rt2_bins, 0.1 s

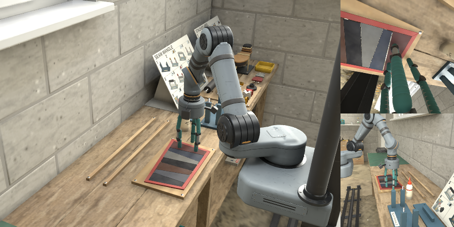R 431 -154 31, -1 0 -100, 89 -46 -1, 63. Base. Camera -41 1135 855, 36 -82 -45, -91 -41 3

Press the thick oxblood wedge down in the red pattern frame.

0 128 128 128 128 128 128 129 128 128 128
